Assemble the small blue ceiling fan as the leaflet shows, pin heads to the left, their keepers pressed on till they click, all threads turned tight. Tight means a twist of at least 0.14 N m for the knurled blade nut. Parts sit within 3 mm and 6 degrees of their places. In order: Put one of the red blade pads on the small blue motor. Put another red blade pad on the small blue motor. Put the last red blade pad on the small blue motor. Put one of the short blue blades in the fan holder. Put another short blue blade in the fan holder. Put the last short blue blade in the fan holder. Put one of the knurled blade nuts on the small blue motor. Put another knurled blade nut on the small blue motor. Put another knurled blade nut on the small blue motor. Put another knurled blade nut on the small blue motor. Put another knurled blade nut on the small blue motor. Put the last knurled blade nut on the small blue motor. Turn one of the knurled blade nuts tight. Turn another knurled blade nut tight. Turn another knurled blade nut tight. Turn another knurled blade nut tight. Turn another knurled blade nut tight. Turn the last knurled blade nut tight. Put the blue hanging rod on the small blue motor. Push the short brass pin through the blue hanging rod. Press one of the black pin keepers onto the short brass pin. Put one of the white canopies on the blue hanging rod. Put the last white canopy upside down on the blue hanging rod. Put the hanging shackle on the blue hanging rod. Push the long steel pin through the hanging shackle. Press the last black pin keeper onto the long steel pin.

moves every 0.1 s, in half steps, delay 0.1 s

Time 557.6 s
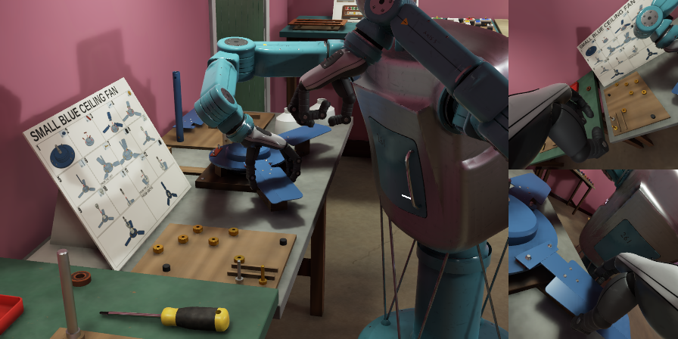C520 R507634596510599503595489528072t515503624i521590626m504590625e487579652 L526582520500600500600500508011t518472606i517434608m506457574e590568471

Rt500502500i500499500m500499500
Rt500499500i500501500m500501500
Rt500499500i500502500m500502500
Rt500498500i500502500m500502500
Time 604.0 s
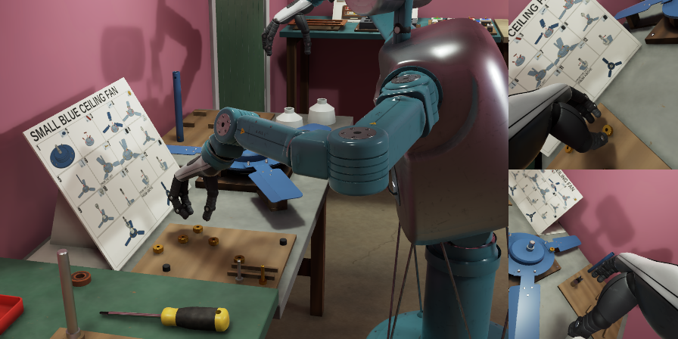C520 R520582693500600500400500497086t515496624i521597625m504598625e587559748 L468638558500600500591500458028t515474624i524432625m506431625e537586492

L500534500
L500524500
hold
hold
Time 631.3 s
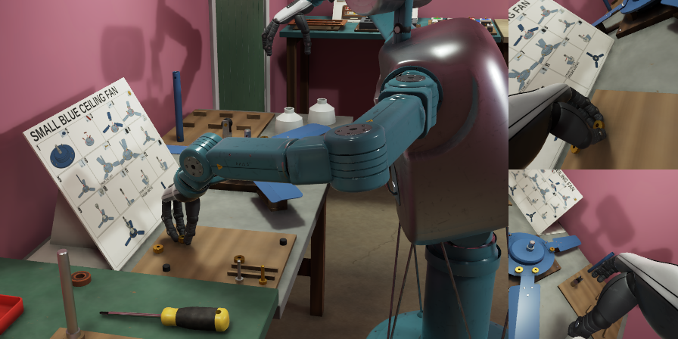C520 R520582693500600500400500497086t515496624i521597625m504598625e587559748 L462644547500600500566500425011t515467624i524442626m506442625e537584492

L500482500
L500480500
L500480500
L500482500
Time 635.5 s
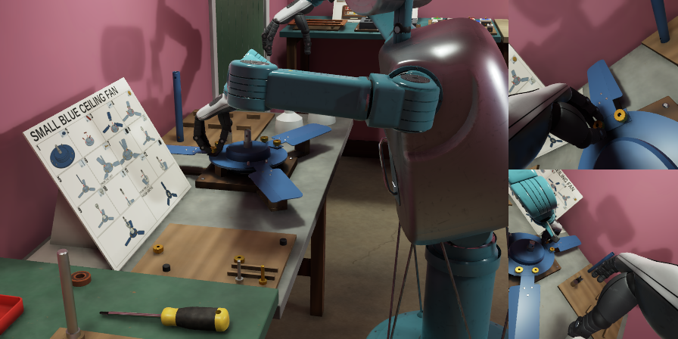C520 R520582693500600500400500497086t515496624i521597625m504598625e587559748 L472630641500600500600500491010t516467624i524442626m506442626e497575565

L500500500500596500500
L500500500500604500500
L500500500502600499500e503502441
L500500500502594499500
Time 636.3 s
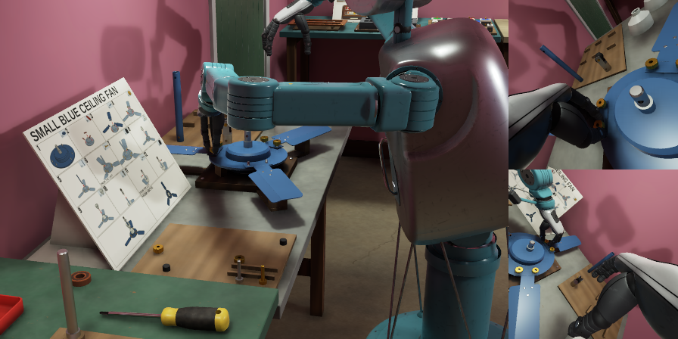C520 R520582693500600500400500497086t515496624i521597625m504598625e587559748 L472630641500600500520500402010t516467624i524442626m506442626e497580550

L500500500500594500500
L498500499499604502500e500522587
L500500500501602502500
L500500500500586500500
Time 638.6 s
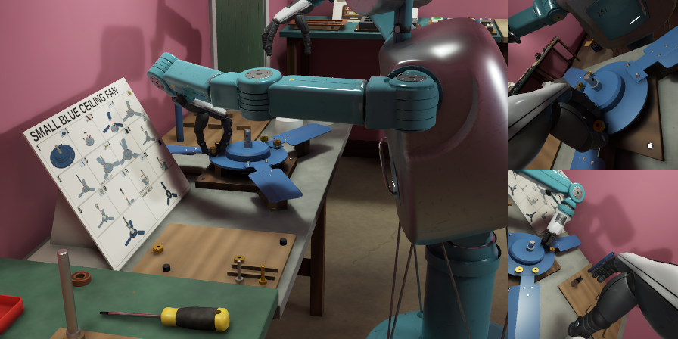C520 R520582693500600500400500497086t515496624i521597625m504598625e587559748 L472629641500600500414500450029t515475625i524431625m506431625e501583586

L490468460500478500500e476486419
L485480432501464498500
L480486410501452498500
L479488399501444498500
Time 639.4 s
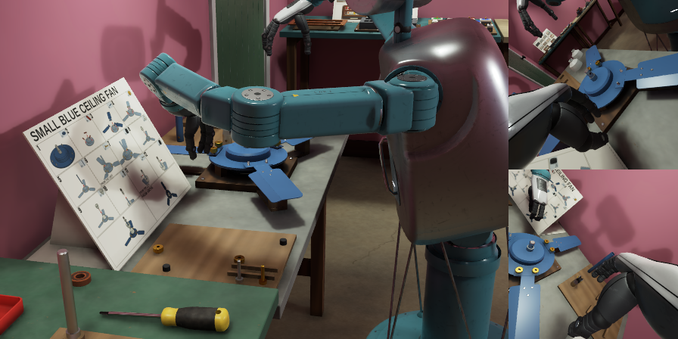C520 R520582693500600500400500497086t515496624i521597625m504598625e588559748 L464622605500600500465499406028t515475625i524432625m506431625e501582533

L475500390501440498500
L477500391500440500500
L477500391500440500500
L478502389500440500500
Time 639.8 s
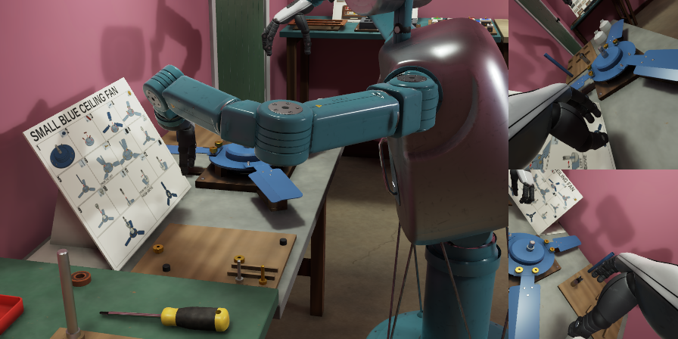C520 R520582693500600500400500497086t515496624i521597625m504598625e588559748 L460622581500600500510500400028t515475625i524432625m506431625e513582512

L475506390500442500500e558494437
L475512392500442500500
L476522394500442500500
L478534397498442499500
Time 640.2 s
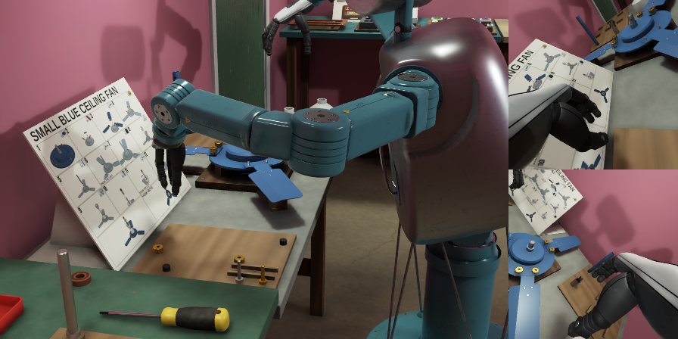C520 R520582693500600500400500497086t515496624i521597625m504598625e588559748 L455625558500600501551501414028t515475625i524432625m506431625e526582499

L480542404498446499500
L482542410500452500500
L487540432500464500500
L491536463499480502500
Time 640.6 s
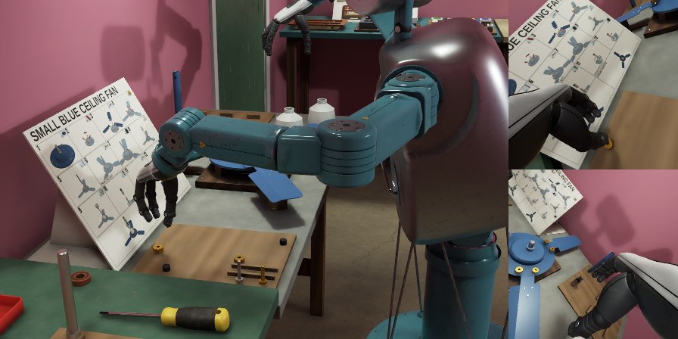C520 R520582693500600500400500497086t515496624i521597625m504598625e588559748 L451634539500600501578500437028t515475625i524432625m506431625e534584494

L496524484498492501500
L499510496
L500502500500500500500
hold
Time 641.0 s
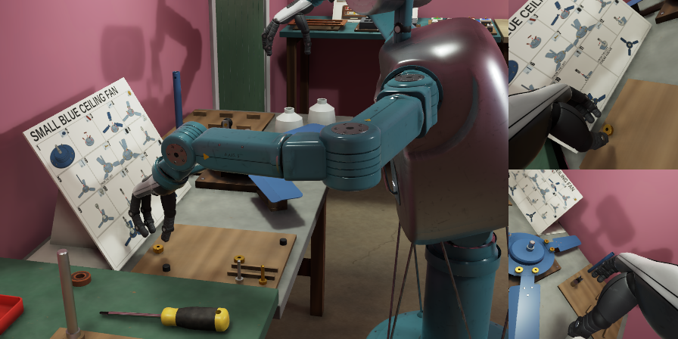C520 R520582693500600500400500497086t515496624i521597625m504598625e588559748 L451637537500600500580500440028t515475625i524432625m506431625e535584494

hold
L499510502
L499528502
L500536500
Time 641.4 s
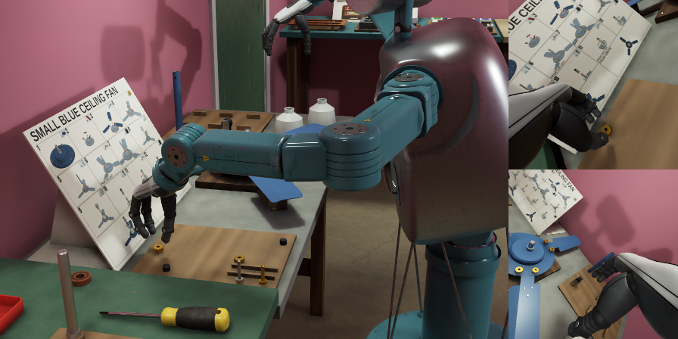C520 R520582693500600500400500497086t515496624i521597625m504598625e588559748 L451639538500600500580500440028t515475625i524432625m506431625e534585494

L500534500
L500522500
L500510500
hold
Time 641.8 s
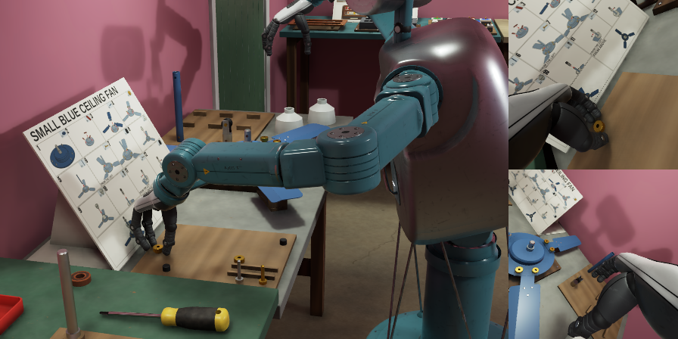C520 R520582693500600500400500497086t515496624i521597625m504598625e588559748 L451644538500600500580500440028t515475625i524432625m506431625e534586494

hold
Lt500496500i500503500m500503500
Lt500494500i500504500m500505500
Li500505500m500505500
Lt500494500i500505500m500505500
Lt500494499i500505500m500505500
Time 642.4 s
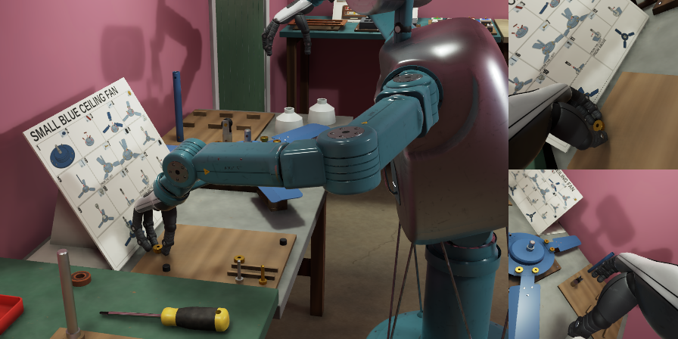C520 R520582693500600500400500497086t515496624i521597625m504598625e588559748 L451644537500600500580500440020t515471625i524437625m506436625e534586494

Lt500493499i500505500m500505500
Lt500498499i499503500m500505500
Li499500500m500503500
Lt501494499i499503499m500502499
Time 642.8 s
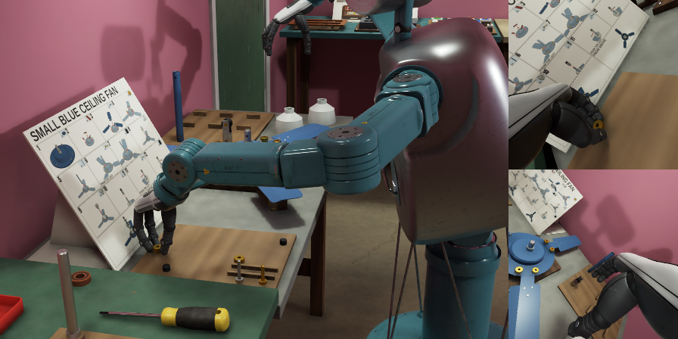C520 R520582693500600500400500497086t515496624i521597625m504598625e588559748 L451644538500600500580500440013t515469625i524440626m506441626e534586494

Lt501488497i499505498m500503498
Lt501485496i499507498m500505497
L500498500
L500494500i499507498m500506498
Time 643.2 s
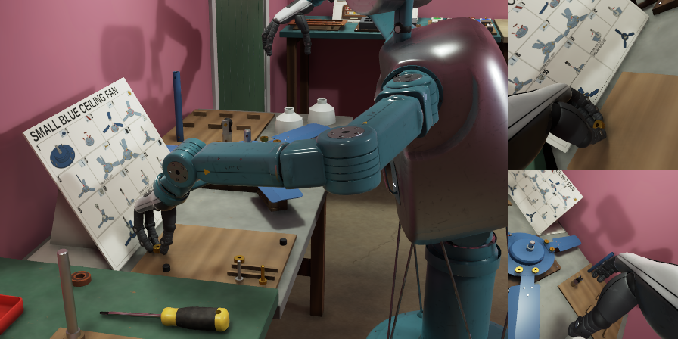C520 R520582693500600500400500497086t515496624i521597625m504598625e588559748 L451644537500600500580500440011t515467624i524440626m506441625e534586494

L500488500
L500484500
L500480500
L500480500
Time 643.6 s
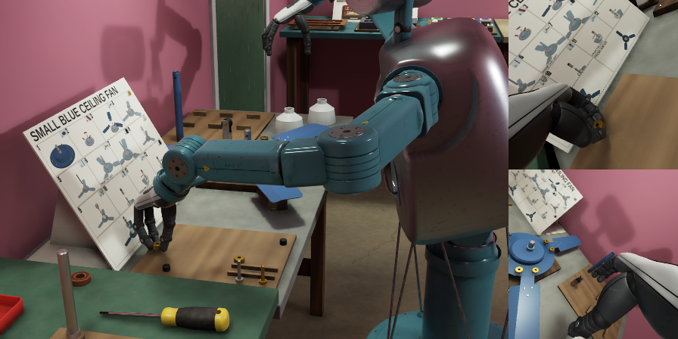C520 R520582693500600500400500497086t515496624i521597625m504598625e588559748 L451642537500600500580500440011t515467625i524440626m506441626e534585494

L500482500
L499486502
L499492502
hold
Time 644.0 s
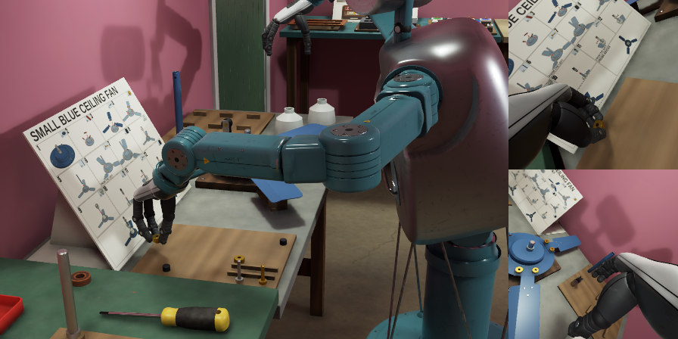C520 R520582693500600500400500497086t515496624i521597625m504598625e588559748 L451638538500600500580500440011t515467625i524440626m506441626e535585494

hold
L507486512
L515468529500498500500
L526452548500496500500
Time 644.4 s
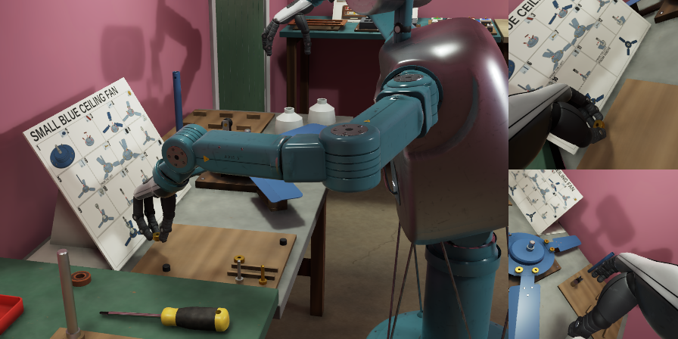C520 R520582693500600500400500497086t515496624i521597625m504598625e588559748 L452636539500600500580500440011t515467625i524440626m506441626e535584493

L535444563
L542444575500496500500e493482504
L546450585500496500500e485482509
L548466591501496498500e478486513
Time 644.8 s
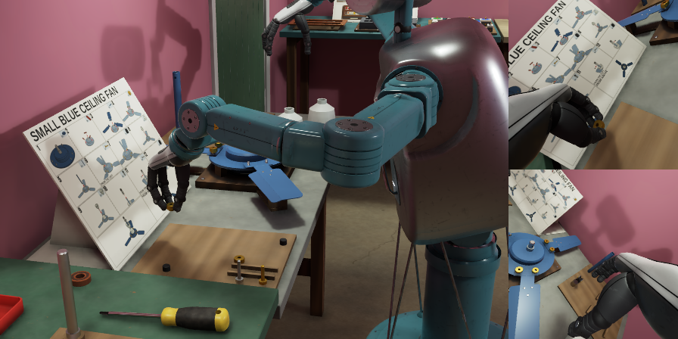C520 R521582693500600500400500497086t515496624i521597625m504598625e587559748 L461623556499600500582500443011t515467625i524440626m506441626e534581494

L550482594501494498500
L551492596500494500500
L552496599502494501500
L552500599502496499500
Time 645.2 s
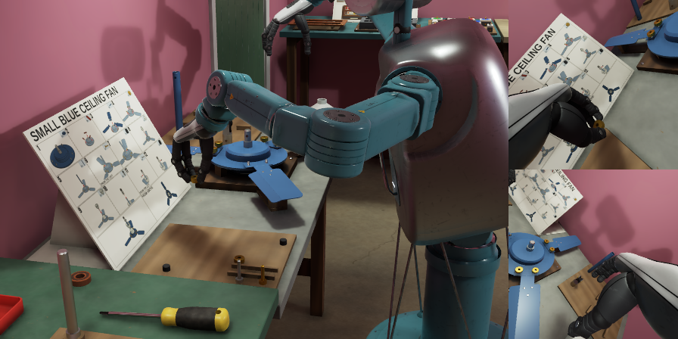C520 R520582693500600500400500497086t515496624i521597625m504598625e587559748 L470621574499600499584500446011t515467625i524440626m506441626e526580499

L553500597501496498500
L553502597501494498500e438488562
L552504599e437484574
L553506597500496500500
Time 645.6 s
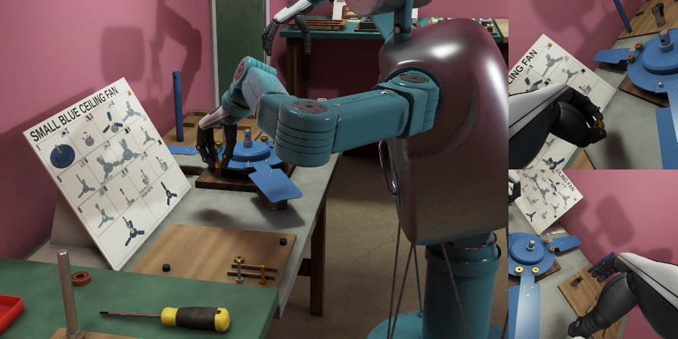C520 R520582693500600500400500497086t515496624i521597625m504598625e587559748 L481621595500600500586500449011t515467625i524440626m506441626e513577512

L551508594500494500500
L549512590502494501500
L541516579502496501500
L528522551
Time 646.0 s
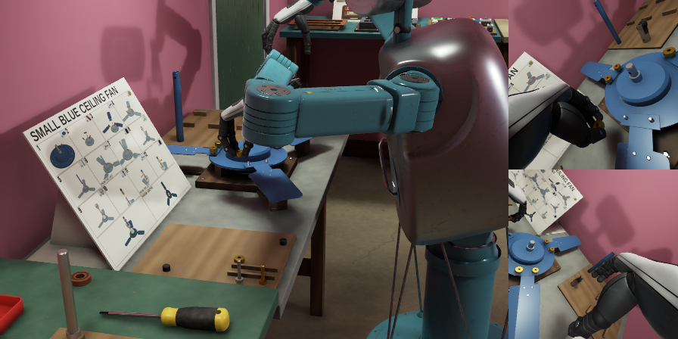C520 R520582693500600500400500497086t515496624i521597625m504598625e587559748 L491623615500600500588500452011t515467625i524440626m506441626e502577532

L512524524501498498500
L504516507
L502506501500500500500
hold
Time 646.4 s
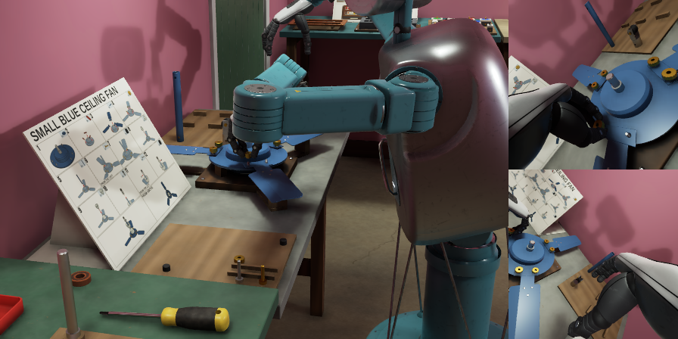C520 R520582693500600500400500497086t515496624i521597625m504598625e587559748 L494627620500600500588500453011t515467625i524440626m506441626e500579536

hold
L498506499e502496501
L498512499
L498512499t499487496m500506497
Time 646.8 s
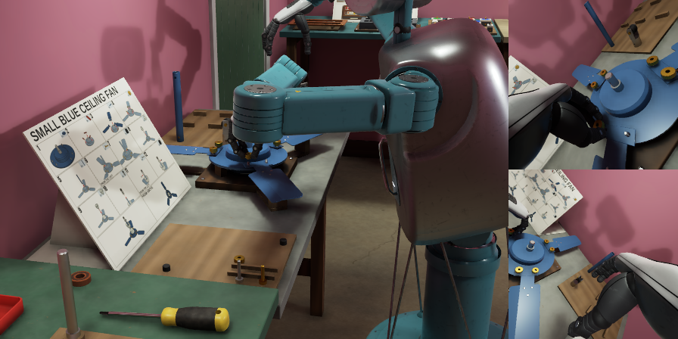C520 R520582693500600500400500497086t515496624i521597625m504598625e588559748 L494628620500600500588500453011t515467625i524440626m506441626e500579536

L498510499
L500508500
L500506500500502500500
L500504500500516500500
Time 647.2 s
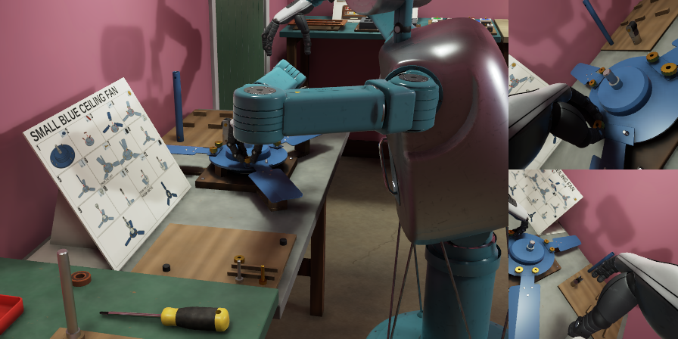C520 R520582693500600500400500497086t515496624i521597625m504598625e588559748 L494630620500600500588500452011t514467624i524441626m507441626e500580536

L498502499500534500500
L498500499500564500500
L501502498498592499500e523490446
L499502498500598500500
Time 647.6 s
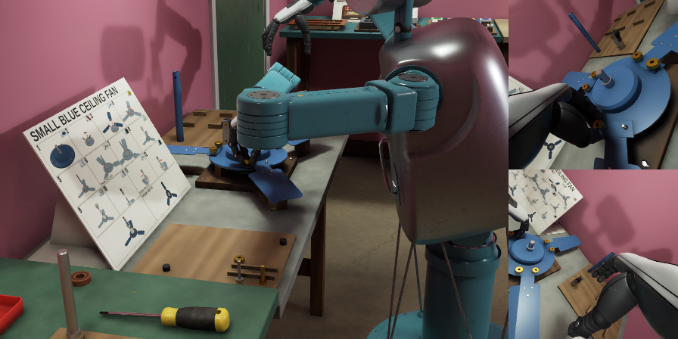C520 R520582693500600500400500497086t515496624i521597625m504598625e588559748 L494630620500600500567499425011t514467624i524441626m506441625e504580527

L498500499502592501500
L498500499502588501500t501487496m499507497
L498500499500588500500e492508514
L498500499500588500500e485508531
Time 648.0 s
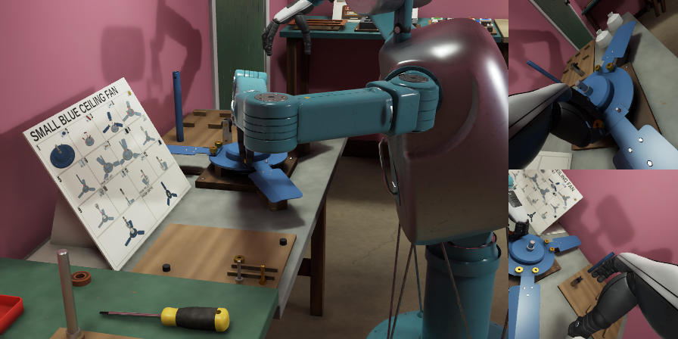C520 R520582693500600500400500497086t515496624i521597625m504598625e587560748 L494630620500600500505500400010t515466624i525440626m506441625e504581526

L498500501500596500500
L498500501500606500500
L498500501501614498500e471516592
L498500501498616499500
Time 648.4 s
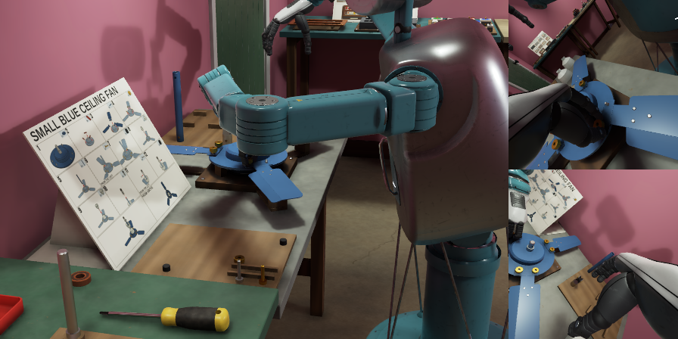C520 R520582693500600500400500497086t515496624i521597625m504598625e587559748 L493631620499600500437500422010t516466624i525440626m506442625e499585539

L499500502498614499500
L499500502498612499500e490496607
L499500502500582500500
L500500500499538502500
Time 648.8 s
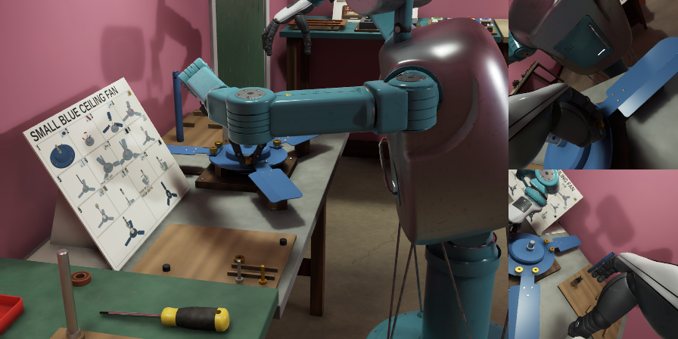C520 R520582693500600500400500497086t515496624i521597625m504598625e587559748 L493631620500600501400501491010t516466624i525440626m506442625e496585559

L500500500
hold
L500500500498500499500t499490497m500506498
Lt499495499i499503499m500503499
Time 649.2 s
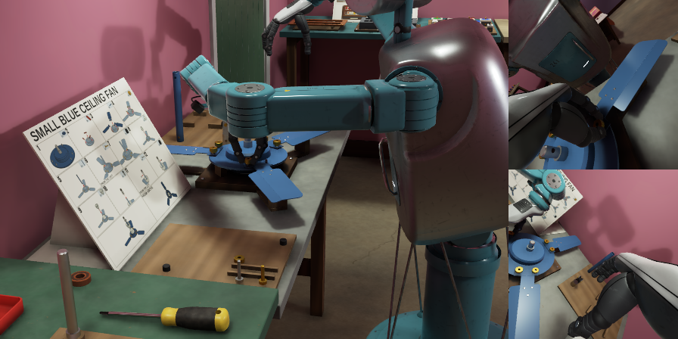C520 R520582693500600500400500497086t515496624i521597625m504598625e587559748 L493631620500600500400500500010t516466624i525440626m506442625e496585560

Lt500501500i500499500m500499500
hold
Lt500501500i500498500m500498500
Lt500502500i500498500m500498500
Lt500504500i500496500m500496500
Lt500507500i500493500m500491500
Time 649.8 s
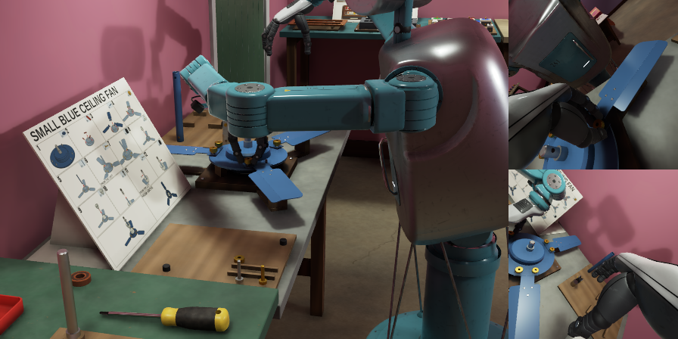C520 R520582693500600500400500497086t515496624i521597625m504598625e587559748 L493630620500600500400500500016t516469625i525437626m505439626e496585561

Li499495500m501493500
Lt499503500m501496500
hold
hold
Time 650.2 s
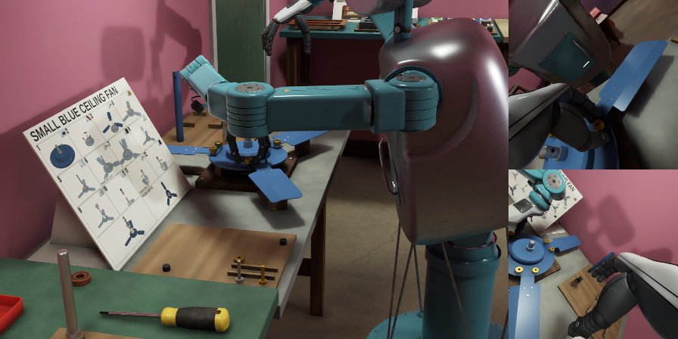C520 R520582693500600500400500497086t515496624i521597625m504598625e587559748 L493631620500600500400500500028t515475625i524431626m506431626e496585561

L500498500
L499484498500498500500
L500464494500494500500
L499452471500476500500
L496450443500454500500e506474408
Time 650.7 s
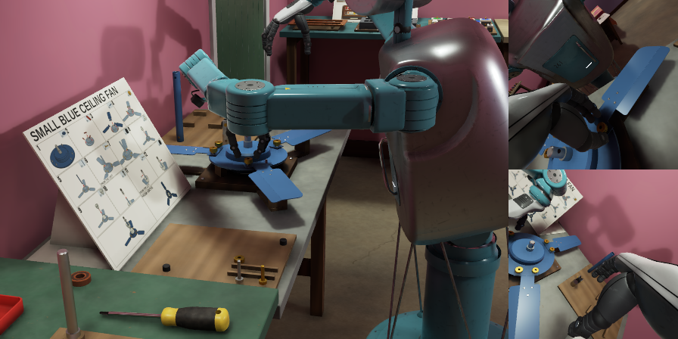C520 R520582693500600500400500497086t515496624i521597625m504598625e587559748 L493624618500600500400500492028t515475625i524431626m506431626e496582556

L495452424500440500500e517476380
L497454418500436500500e529482375
L497462418501434498500e538488380
L496472420501434498500e550490383
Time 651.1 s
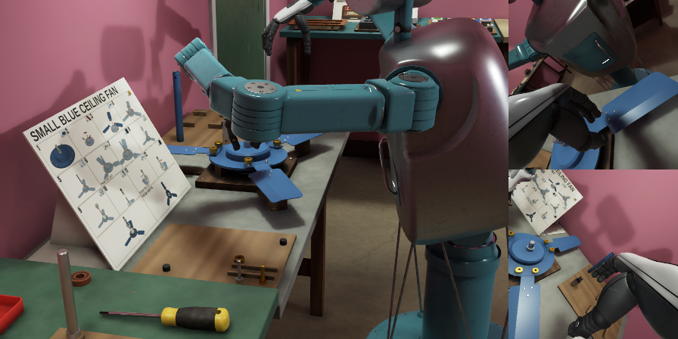C520 R521582693500600500400500497086t515496624i521597625m504598625e588559748 L492615601499600500414499448028t515475625i524431626m506431626e502578531

L496482420501434498500
L496490420500434500500
L496498420500436500500
L496500420501436498500
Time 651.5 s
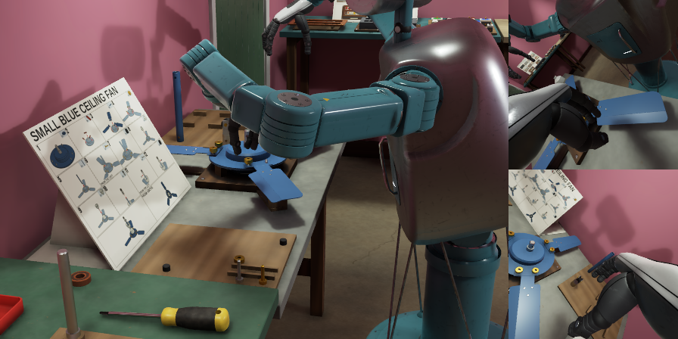C520 R520582693500600500400500497086t515496624i521597625m504598625e588559748 L492612584499600500449500414028t515475625i524431626m506431626e516578508

L497500418501436498500
L497500418500434500500
L496500420500434500500
L496500420500436500500
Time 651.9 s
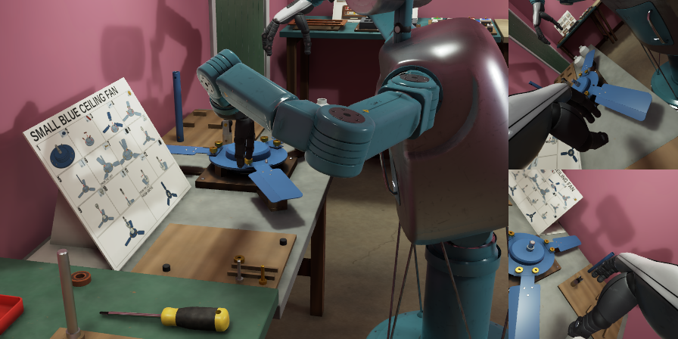C520 R520582693500600500400500497086t515496624i521597625m504598625e588559748 L491612565500600500502500400028t515475625i524431626m506431626e536580493

L496504420500436500500
L496508420500436500500
L496518420498436499500
L494530420498434499500e582514478
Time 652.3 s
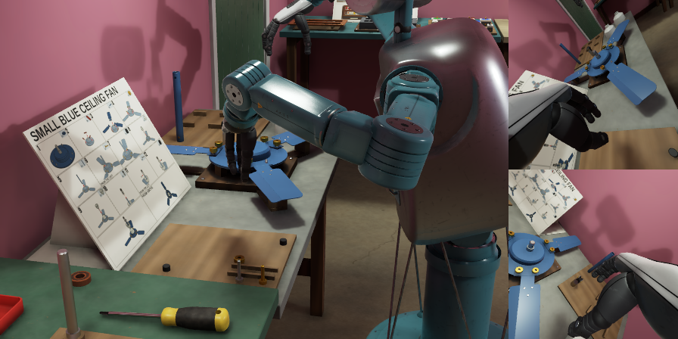C520 R520582693500600500400500497086t515496624i521597625m504598625e588559748 L491614549500600500543500409028t515475625i524431626m506431626e555581486

L496546420500434500500e585516485
L496562420500436500500e584512489
L498570423500438500500
L498570431500444500500
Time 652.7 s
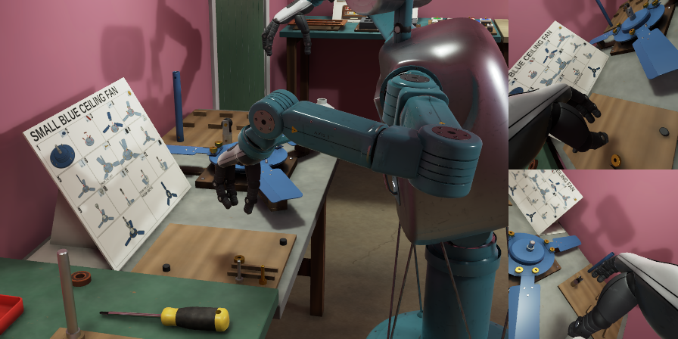C520 R520582693500600500400500497086t515496624i521597625m504598625e588559748 L490626532500600500580500440028t515475625i524431626m506431626e572583484

L499560450500458500500
L499546471498476499500
L499526487498490501500
L499510498
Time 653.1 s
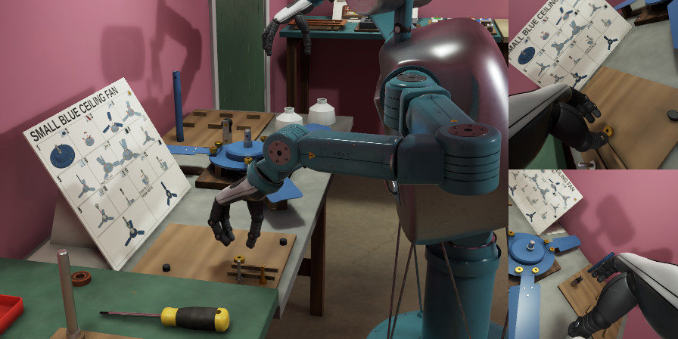C520 R520582693500600500400500497086t515496624i521597625m504598625e588559748 L490636525500600500591500458028t515475625i524431626m506431626e577583484

hold
hold
L500518500
L500534500
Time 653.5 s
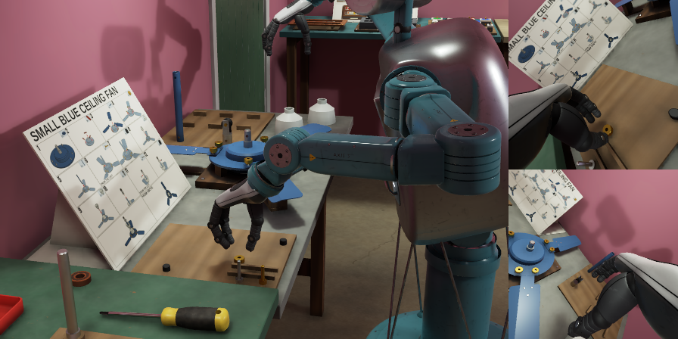C520 R520582693500600500400500497086t515496624i521597625m504598625e587559748 L490638525500600500591500458028t515475625i524431626m506431626e576583484

L500536500
L500530500e498508499
L500516500e500510500
Le500502500
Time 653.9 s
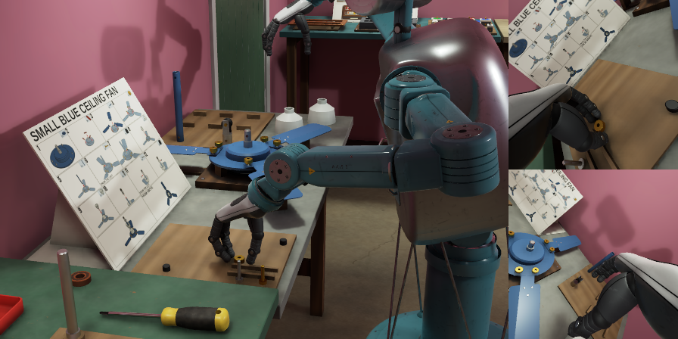C520 R520582693500600500400500497086t515496624i521597625m504598625e587560748 L490644525500600500591500458028t515475625i524431626m506431626e576584484

hold
hold
Lt500495500i500505500m500503500
Lt500493500i500507500m500506500
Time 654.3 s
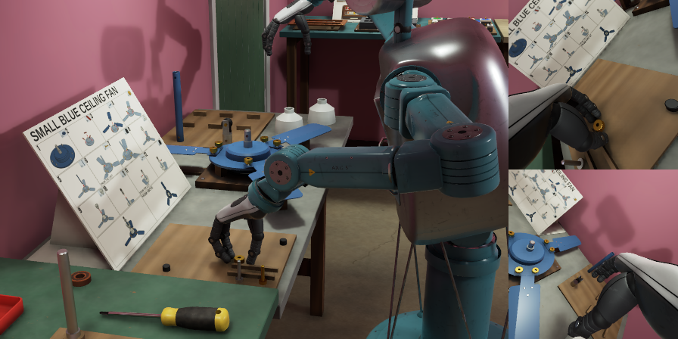C520 R520582693500600500400500497086t515496624i521597625m504598625e587559748 L490644525500600500591500458027t515474625i524432626m506432626e576583484

Lt500493500i500507500
Lt500494500i500507500m500506500
Lt500494500i500507500m500506500
Lt500500499i500502499m500506499
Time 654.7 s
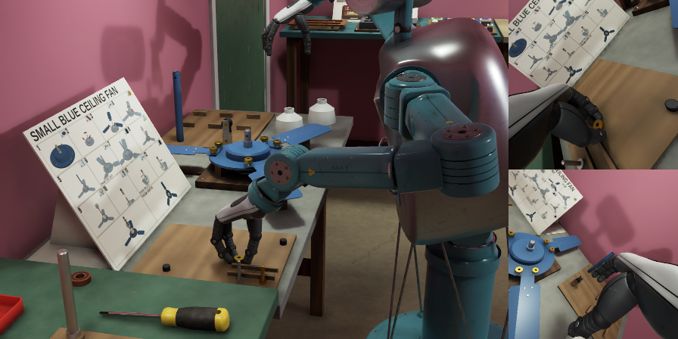C520 R520582693500600500400500497086t515496624i521597625m504598625e587559748 L490644525500600500591500458014t515468625i524439627m507439626e576583484

L500502500t500495498i499505498m500502499
Lt501489497i499507498m500502498
Lt502483496i499508498m499504498
Lt502483495m499505498
